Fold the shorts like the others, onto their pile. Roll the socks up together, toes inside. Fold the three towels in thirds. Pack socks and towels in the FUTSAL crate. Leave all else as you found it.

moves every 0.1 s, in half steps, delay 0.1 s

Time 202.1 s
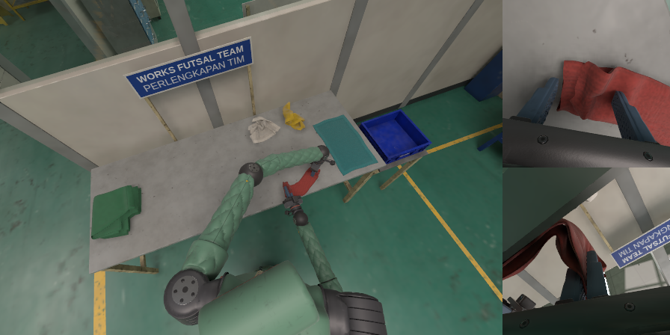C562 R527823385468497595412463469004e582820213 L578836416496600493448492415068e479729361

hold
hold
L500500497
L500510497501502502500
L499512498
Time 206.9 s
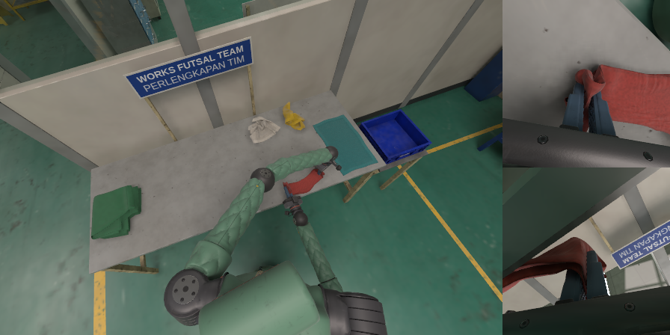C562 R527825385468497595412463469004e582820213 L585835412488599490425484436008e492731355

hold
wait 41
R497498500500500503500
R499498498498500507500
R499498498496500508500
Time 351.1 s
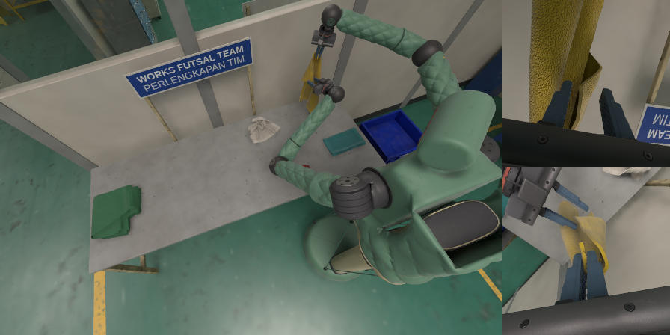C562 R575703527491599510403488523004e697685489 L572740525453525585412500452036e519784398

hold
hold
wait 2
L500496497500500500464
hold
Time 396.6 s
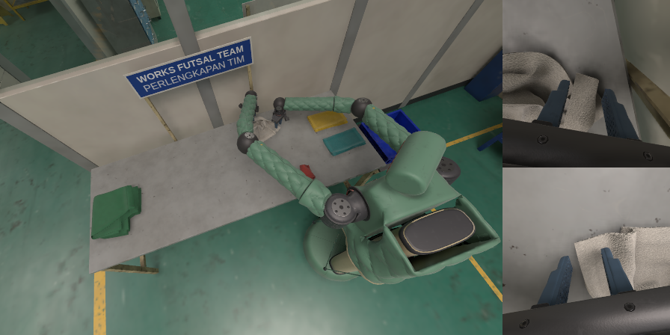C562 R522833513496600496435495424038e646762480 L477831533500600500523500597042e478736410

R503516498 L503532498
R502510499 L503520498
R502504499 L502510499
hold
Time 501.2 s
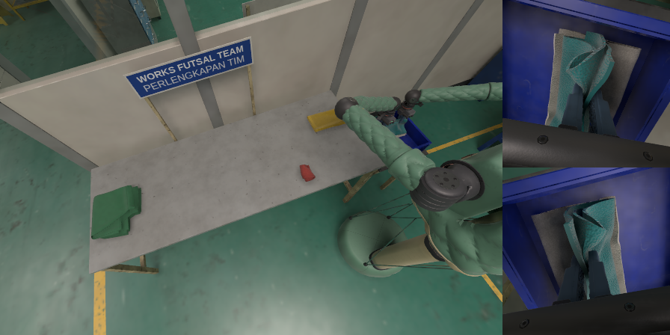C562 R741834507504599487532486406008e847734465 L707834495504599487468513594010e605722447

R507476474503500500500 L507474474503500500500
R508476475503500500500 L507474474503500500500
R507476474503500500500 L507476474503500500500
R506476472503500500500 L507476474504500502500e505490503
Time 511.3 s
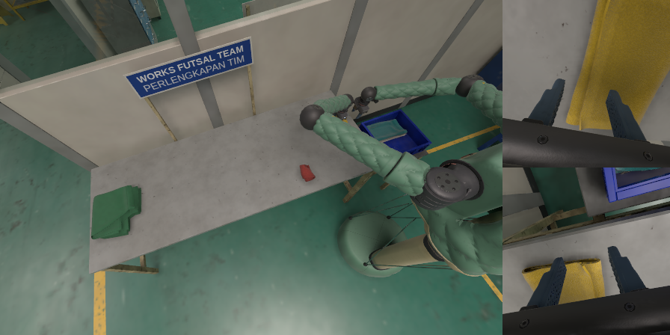C562 R656822518497599512529512405054e778744489 L619822507497599512472488595054e552703413

R421530494504500502500 L418530494501500502500e481526477
R440538489 L437538489501502502500e490536488
R458520495501502502500 L456520497e495524491
R482510497 L482508499501500502500
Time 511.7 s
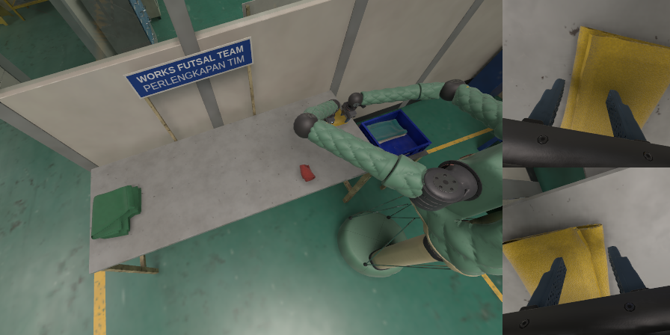C562 R641829517497599513528513405054e764747488 L603829506497599513473487595054e548706408

R496500498501500502500
L505500496
hold
hold
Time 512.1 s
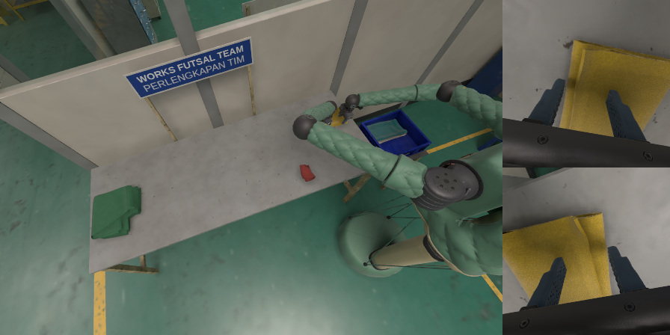C562 R639830517496599513528514405054e763747487 L602830506496599513472487595054e548706408

R502498499
hold
R506498501 L504496499
hold
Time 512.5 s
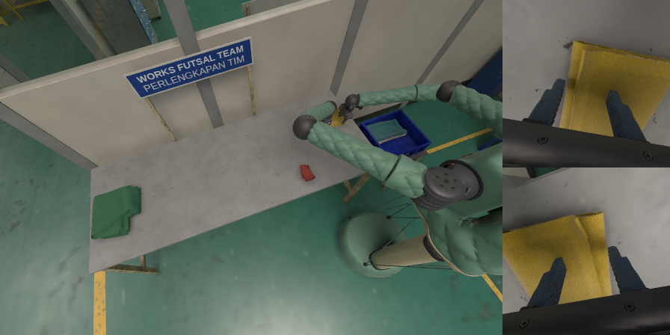C562 R639830517496599513528514405054e763747487 L601830506496599513472487595054e548706408

R504496499
hold
hold
R502502499 L503504498
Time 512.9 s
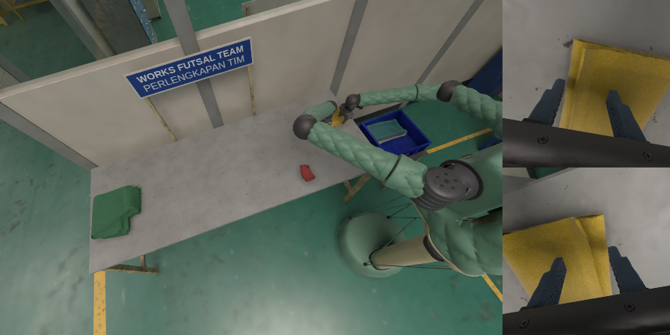C562 R639830517496599513528514405054e764747487 L602830506496599513472487595054e548706408

R503514498 L503514498
R502522496 L503522498
R502524496 L503518498
R502524496 L505512496
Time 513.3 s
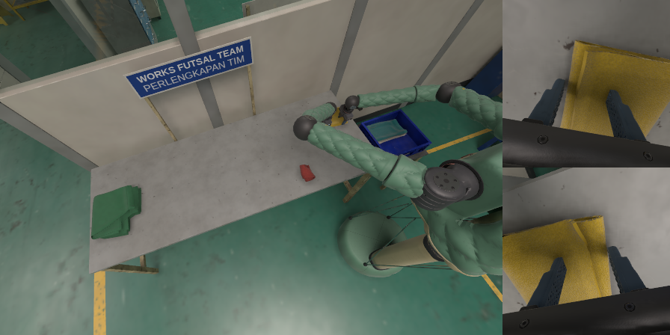C562 R639835517496599513528514405054e763749486 L602834506496599513472487595054e548709409

R503524495500502500500 L503512495
R502518496 L502512496
R503510498 L502508499
R503508498 L503504500
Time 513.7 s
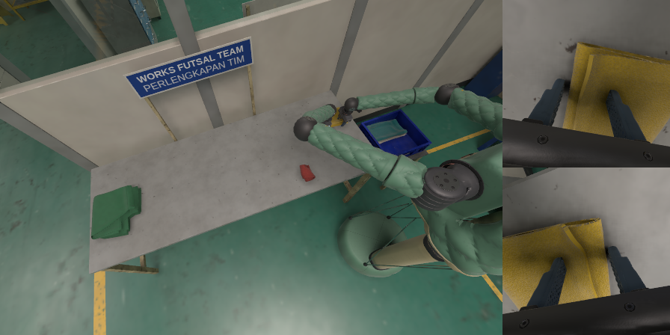C562 R639837516496599513527514405054e762751486 L602837506496599513472486595054e549711409

R503506498 L502502499
R503504498
L502500499
L502500499500500500500
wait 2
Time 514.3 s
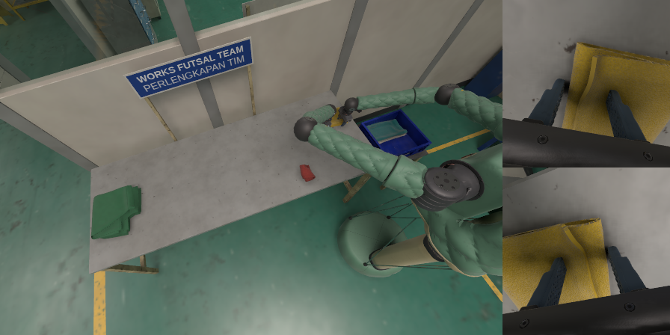C562 R639837517496599513527514405054e762751486 L602837506496599514472486595054e549711409

R501502502504500502490 L500500503504500502476
R498502514512500503490 L497500515511500504500
R497502518514500504490 L497498518514500504500
R499500511508500504490 L499498508
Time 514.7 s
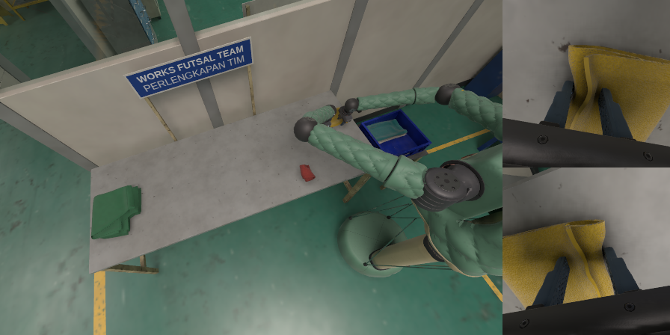C562 R639837518495598519527520406045e763751486 L601837508494598520473480594030e549711409

R501500504504500502490 L500500500503500500497
R502500503503500500490
R502500499500500500493
R503500498
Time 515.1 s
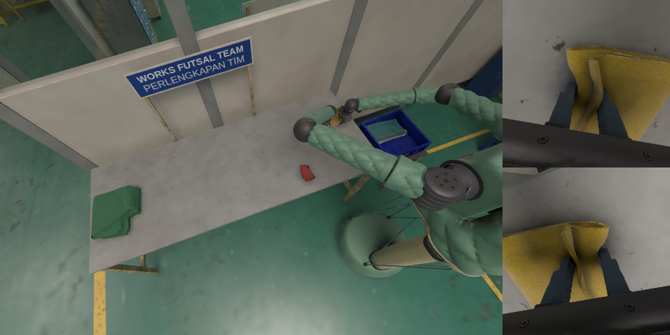C562 R639837519494598521527521406029e763751486 L601837509495598521473478594027e548711408

L502500499
hold
L502500499498500501503
hold
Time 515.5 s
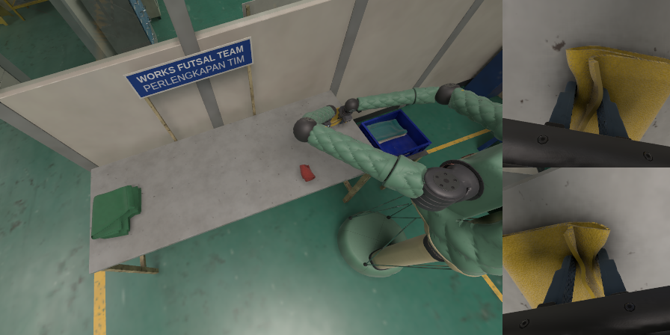C562 R639837519494598521527522406029e763751486 L601837509494598521473478594027e548711408

hold
R501500502500500500490 L500500503501500502490
R500500510504500502490 L499500508504500502490
R499500511506500501490 L497498510506500501490
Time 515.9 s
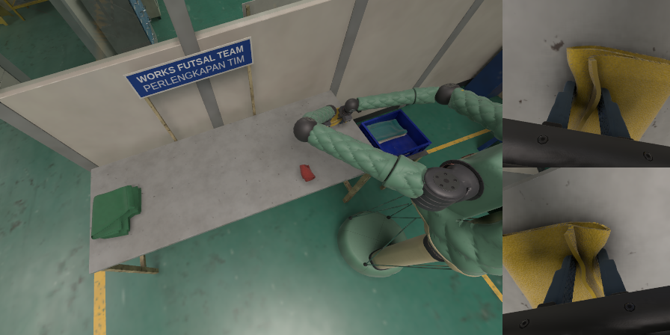C562 R638837520493597522527523406020e763751486 L601837510494597522473477593022e549711408

R502500506503500500490 L499500506503500500490
R503500500500500500490 L500500500501500502491
R504502499500500500494 L502500499498500501492
R504502499500500500494 L502500499500500500492
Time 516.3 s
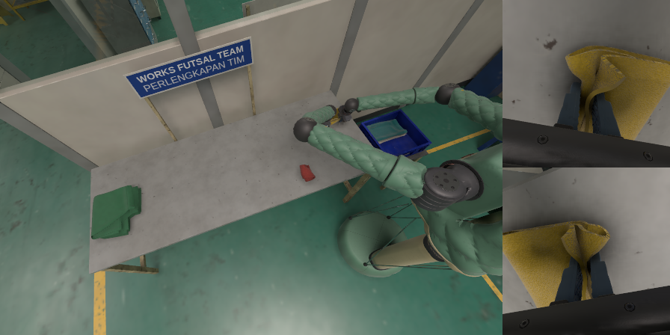C562 R638837521493597524527525407010e763751486 L601837511493597524473476593014e549711408

R504502499500500500495 L502500499500500500493
R503502498500500500495 L502502496500500500493
R503502498499500498495 L500502497498500501494
hold
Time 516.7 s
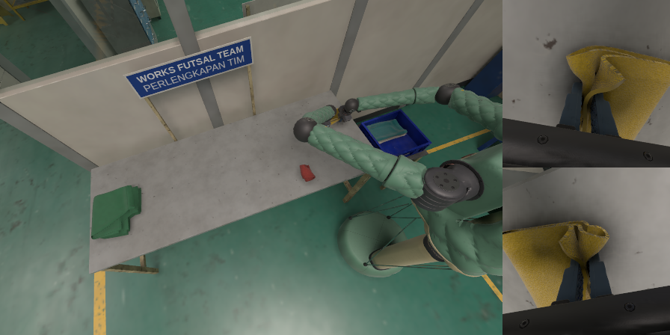C562 R638837521493597524527525407009e763751486 L601837511493597524473475593012e549712408

hold
R504502499
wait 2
R502490503497502500500 L500488500
R502474506 L500472503497502500500
R499454511494502499500 L497452510493502498500
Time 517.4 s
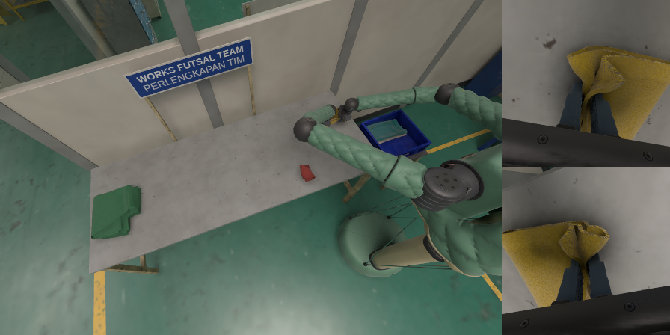C562 R638835522494597522527523406009e762750486 L601835511494597523473476593012e548710408

R498440514492504499500 L497438515492502499500
R497432518490502497500 L497432518492502499500e513478520
R496434521492500496500e475470510 L496434521493500498500e517478517
R496432524493500498500e471468508 L496432524493500498500e515482519
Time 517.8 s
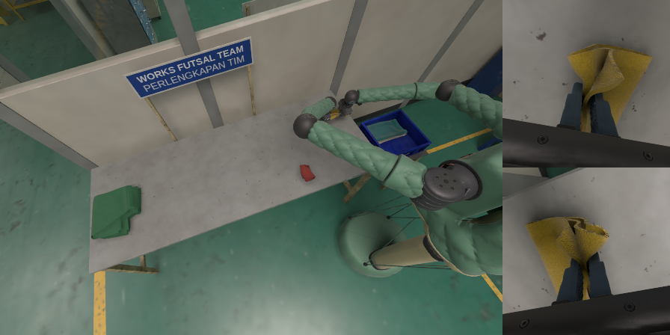C562 R637822526495599516526517405009e761744489 L599822515496598517474483595012e548704409

R497434525493500498500e474470506 L496434524492500499500e519486521
R500438523490500497500e474476506 L499438521492500499500e520490525
R502436524490500497500 L502436522492500499500
R507432525490500497500 L506432523490498497500
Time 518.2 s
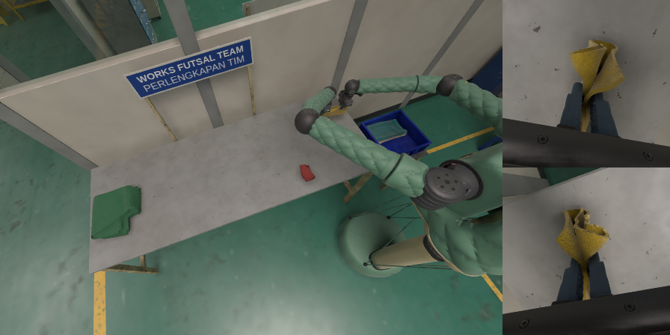C562 R636809531497599511526511404009e759737491 L599809521497599511474489596012e550698411

R517436517490500497500 L514436517490498497500
R533444509490500497500 L531444506493498498500
R547448501493498498500 L547448498494498499500
R558458492493498498500 L559456491494498499500e529488530
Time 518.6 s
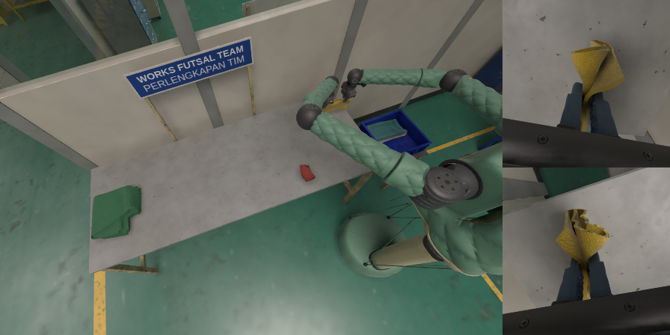C562 R641797534498600505527505404009e764732492 L604797523499600505472495596012e552694414

R562468488 L562466488e531490532
R565476489496498498500 L564476484494498499500e532500533
R564484487494498499500 L564484484e532508533
R567490485 L567490482e532510533
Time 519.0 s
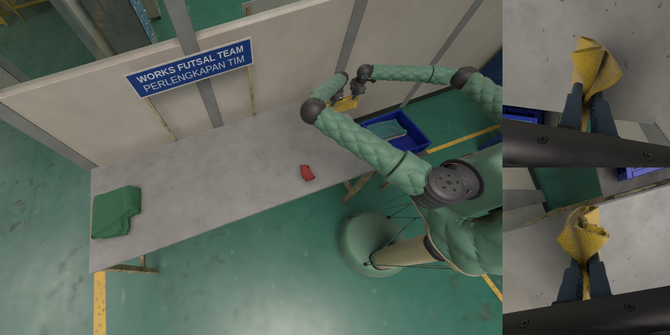C562 R654792532499600502528503404009e777729492 L618792520499600502471498596012e556689418

R567496482496498498500 L565494482e530508528
R566494480e547502495 L567494478499498498500e530508528
R567496478e548498493 L565496476e531512526
R564490477 L562492476e526508526
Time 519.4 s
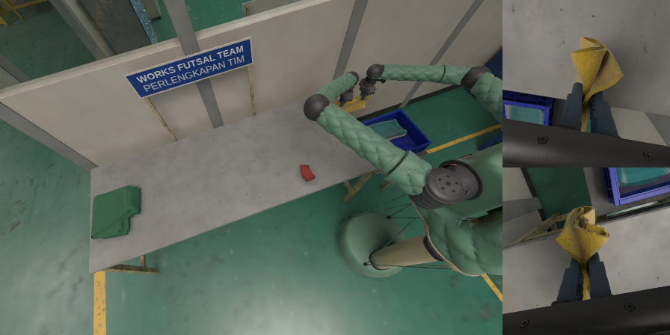C562 R668791528499600501529502404009e791728491 L631791516500600501470499596012e560688421

R564500472 L564498472e530510528
R564496474 L564496472
R563498473498498497500 L560498473498498501500
R561494474 L560494473
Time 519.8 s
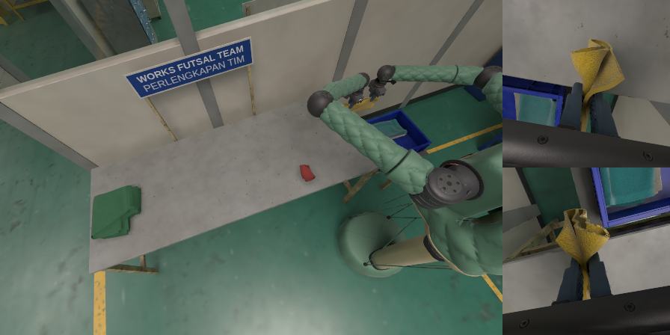C562 R682791523499600501530501404009e804729488 L645791511499600501470499595012e564687425

R562498471 L560496470
R562496471 L562498468499500498500e531508526
R560496470497498500500 L562496468
R562496471 L560496470
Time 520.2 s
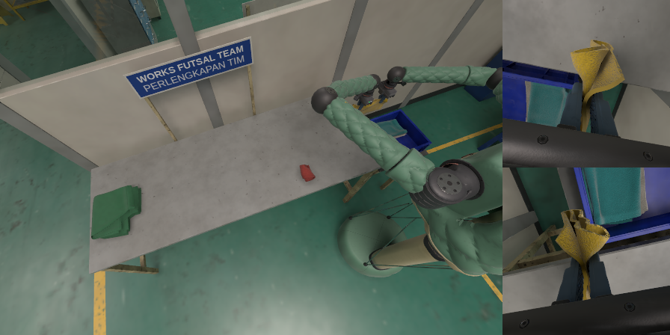C562 R695791517500600501530501405009e817728483 L658791505500600500470500595011e569686429

R562498471 L560498470500498500500
R562496471e549494478 L560498470
R562498471e547492478 L560498470
R562498471e545494477 L562498471499500498500
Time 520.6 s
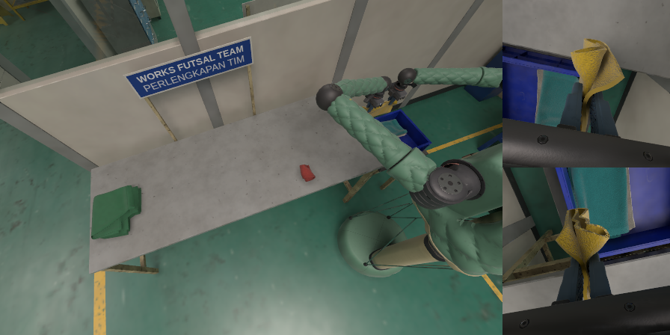C562 R708791512499600500531500405009e830726478 L672791499500600500469499595011e575686433

R562500471 L562500471
R562500471497498500500 L559502471e544514529
R560502470496498498500 L560502470e547510529
R559504471 L560504470497498500500e541514526
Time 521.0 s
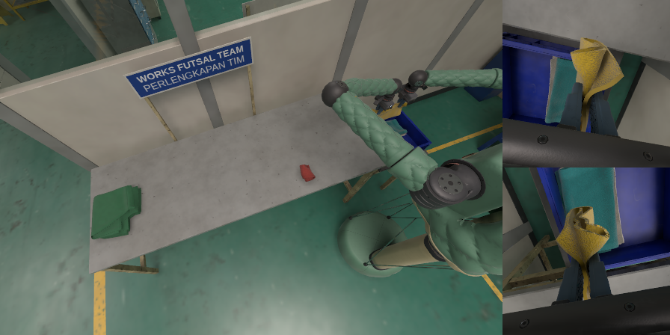C562 R722792506499600499531499405009e842724471 L685792494500600500469500595011e583686438

R560506470 L559506468e545522528
R560506470 L557506469e543520525
R559508471 L559508468e546516525
R557510469 L558512467
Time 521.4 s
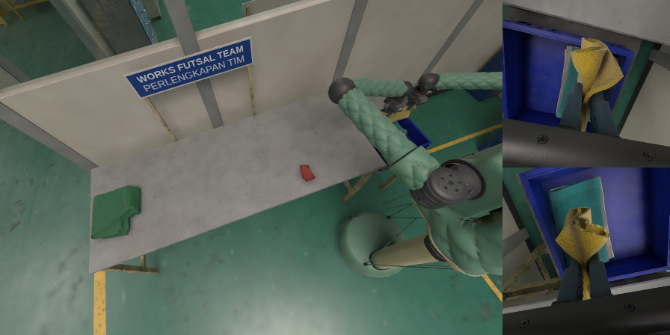C562 R735795500500600499531499405009e854723462 L698794488500600499468501595011e591688442

R556512468 L556514468
R552526466496498498500 L551528467499500498500
R544536472 L542536472
R531546478496500498500 L530546476496500498500
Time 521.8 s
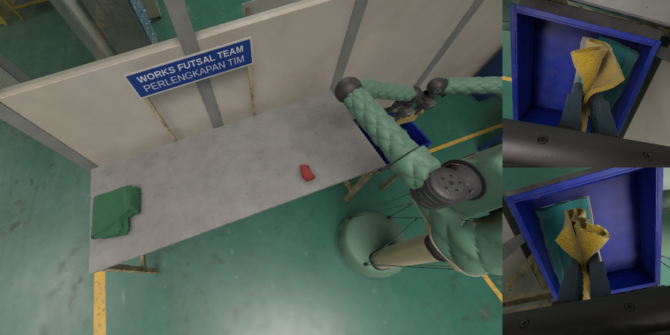C562 R746800494500600498532498405009e862722454 L709800482500600498468502595011e599693446

R522558480e501512494 L522556480e531548513
R513562487498500497500e491520502 L510562487e526548513
R505560491496500498500e487524506 L504562492499498498500e520550509
R501550492 L499552493
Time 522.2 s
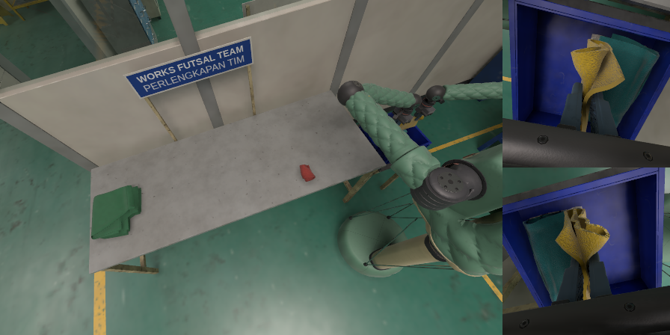C562 R749813492501600495531495405009e863725453 L712813479501600496468504595011e603701448

R499536496 L498536494497500500500
R499516496 L498516497
R500502497 L499504496500500500500
hold
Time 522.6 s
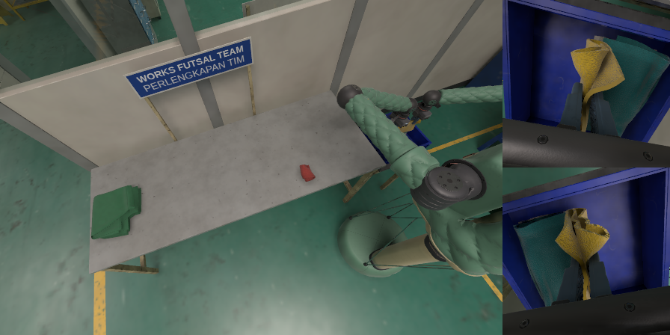C562 R749818491501600495531495405009e862727453 L712818479502600495468505595011e604705448

hold
hold
hold
hold
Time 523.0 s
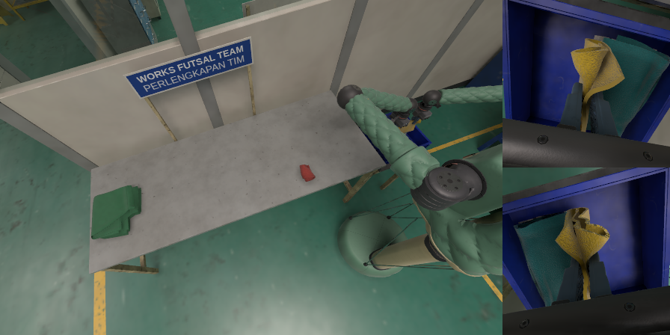C562 R749818491501600495531495405009e862727453 L712818479502600495468505595011e604705448

hold
hold
hold
hold
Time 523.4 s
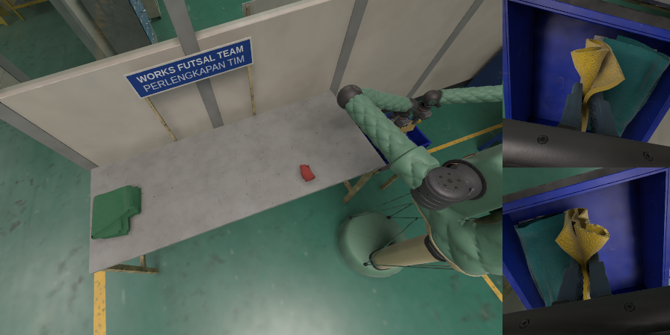C562 R749818491501600495531495405009e862727453 L712818479502600495468505595011e604705448

hold
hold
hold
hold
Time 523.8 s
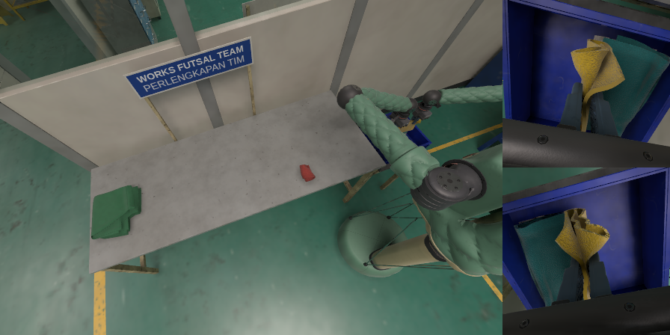C562 R749818491501600495531495405009e862727453 L712818479502600495468505595011e604705448

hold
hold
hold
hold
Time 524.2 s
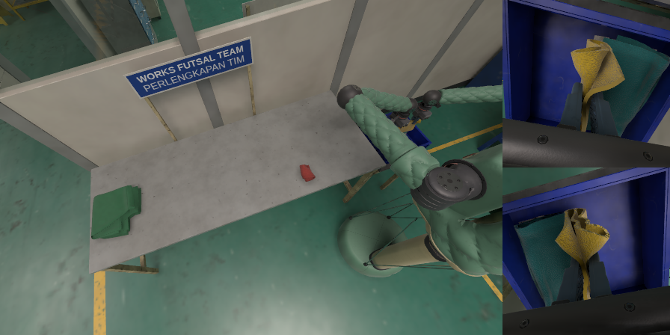C562 R749818491501600495531495405009e862727453 L712818479502600495468505595011e604705448

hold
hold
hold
R498504497499498498500 L498504497
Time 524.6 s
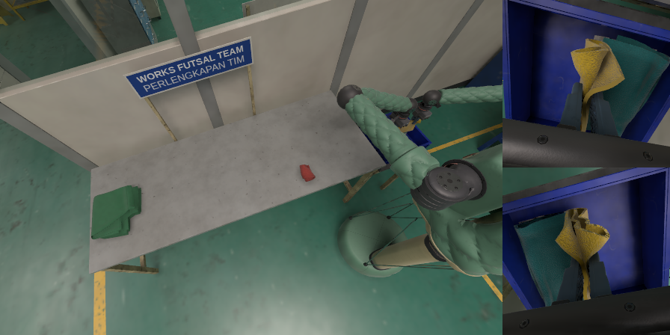C562 R749818491501600495531495405009e862727453 L712818479502600495468505595011e604705448

R496514495498498497500 L498514497
R496526495 L498524497497500500500
R496530498495498497500 L496530501496500498500
R493526508492498496500 L493528511495500497500
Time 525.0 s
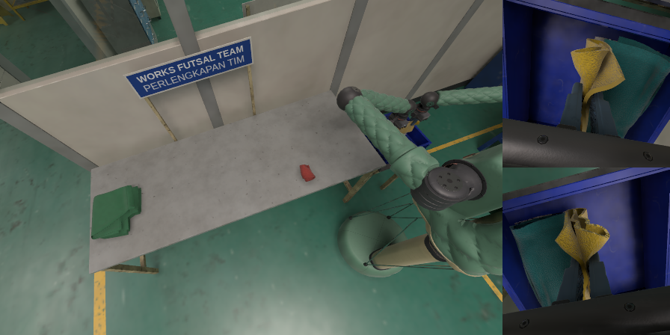C562 R749823491503600493532493406009e860729454 L712823479502600493468507595011e604709448

R489520519490500497500 L491522520492498496500
R489516524490500497500 L490514526493498498500e511526501
R488516527492500496500 L488514527493500498500e511524501
R488516527492500496500 L489516524493500498500e510528500
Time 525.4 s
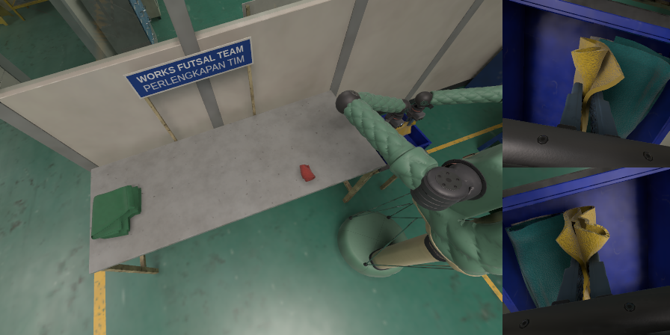C562 R746828497505599487532486406009e855732459 L710828484504599488468513594011e604714448

R490516526492500496500 L489518524492500496500e513534500
R489516524492500496500 L490518526492500496500e516536500
R489518524493500498500 L490520526493500498500
R490520523493500498500 L490520523493500498500
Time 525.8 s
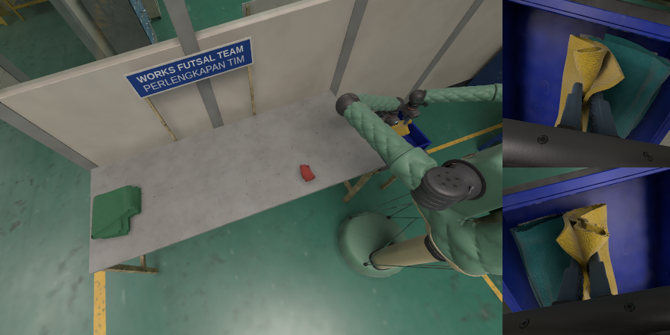C562 R744833503507598481532480407009e849735462 L708833490506598482468519593011e605719447

R490522523492500496500 L490520523493500498500
R490522523492500496500 L490522523495500497500
R492522522492500496500 L489524522495500497500
R492522522493500498500 L489524522493500498500
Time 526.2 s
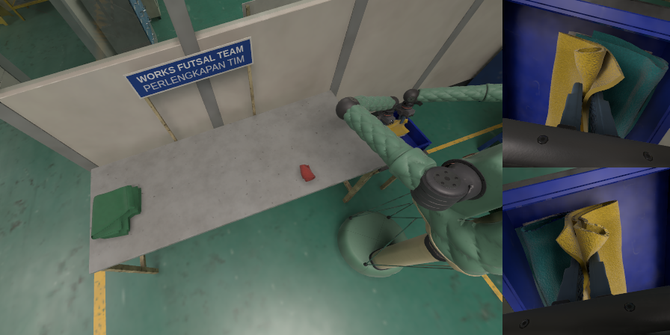C562 R743838508509597476531474409009e842739466 L706838496508597477469524592011e607726447

R491522520493500498500e459514522 L491524520493500498500
R491524520493500498500 L492524519494500499500
R491524520495500497500 L492522519496500498500
R494520512496500498500 L494520515496500498500
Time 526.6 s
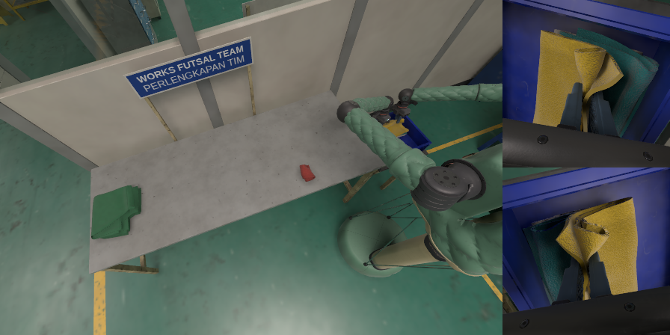C562 R741844513510595472531470410009e836741469 L705844500509596472469529591011e610732446

R496512508497498500500 L495514509
R498506504 L497506502
R500500500499500498500 L499500498500500500500
hold
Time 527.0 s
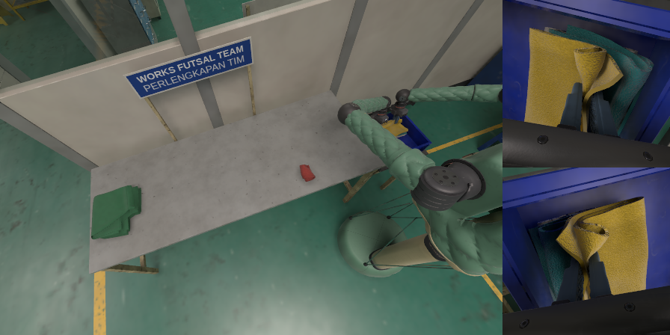C562 R741846514510595471531469410009e834743470 L704846502510595471469530590011e612734446

hold
R498496497
hold
R498496497 L498496497
R496494495 L495496497
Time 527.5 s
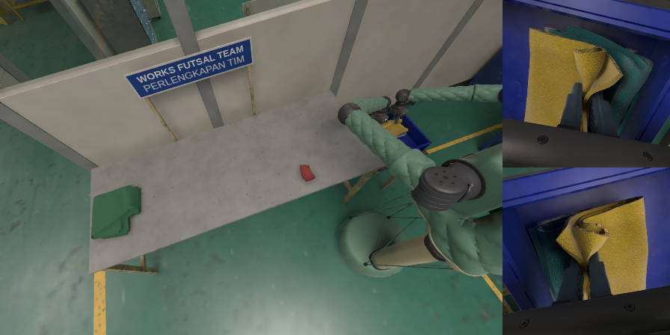C562 R740846514511595471531469410009e834743470 L704846502510595471469531590011e612734446

Le515508503
R498496497
hold
hold
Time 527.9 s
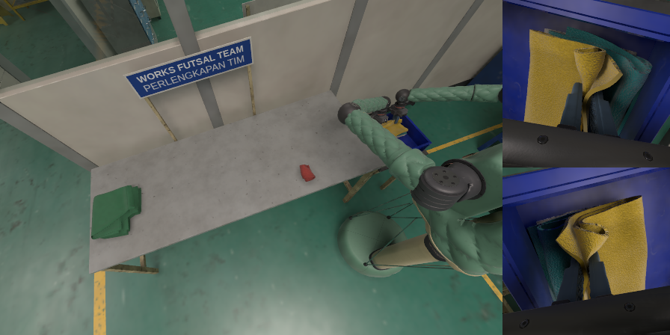C562 R740846514511595471531469410009e834743470 L704846502510595471469531590011e611733446

R502498499500500500527 L502498499499498498525
R503498500 L504498499
R502496499500502500500 L502496499
R500494500 L500494500
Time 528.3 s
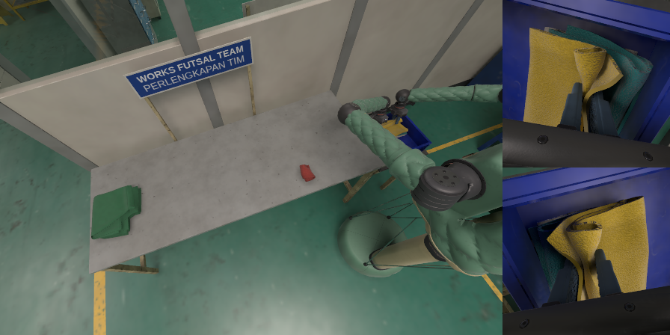C562 R740846515510595471531469410036e834743470 L704846502511595471469531590032e612734446

R498492501501500502500 L497494502501500502500
R497490505504500502500 L497492502504500502500
R495488509508500504500 L495488507510500503500
R494484512512500503500 L493484511514500504500
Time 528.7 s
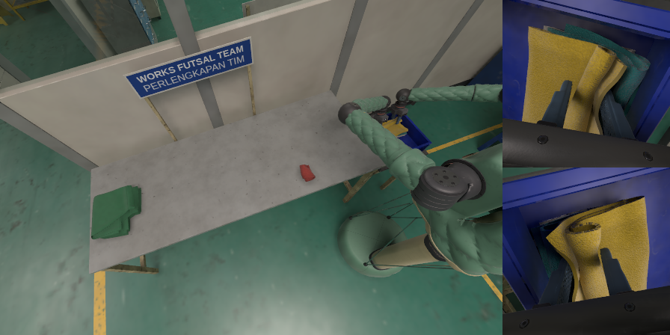C562 R740845516509596472531471409036e835742470 L704845503510596472469529590036e611732446

R494478512517500505500 L493478513515500506500
R494472512518500506500 L496472514517500505500e507474509
R495466509518500506500 L496466511518500506500
R495458509518500506500 L495456509518500506500
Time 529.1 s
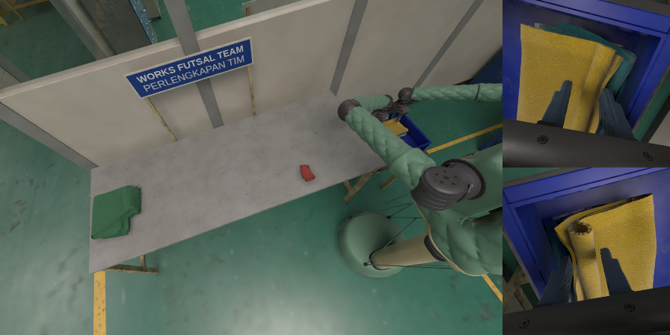C562 R739841519505598484532483407036e839740468 L703841506506598483468518593036e610724448

R498444504518500506500 L497442502518500506500
R498428494518500506500 L498428494518500506500e491448505
R495416481514500504500 L498418481515502506500e487440503
R493416472510500503500 L493418472511500504500e482442499
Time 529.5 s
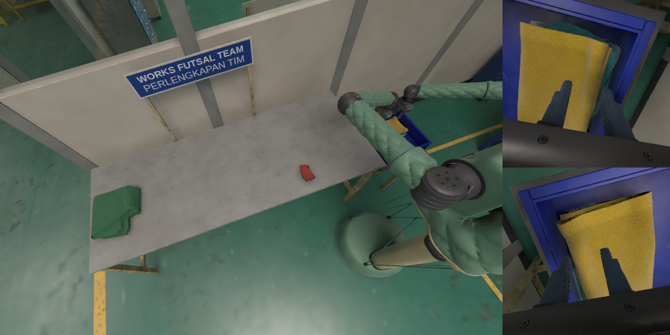C562 R739829519501600496532496405036e846733465 L702829507501600496467504594036e606711449

R495448478506500501500 L493448478e493470501
L495480491e504498502
R499498498 Le510516503
hold
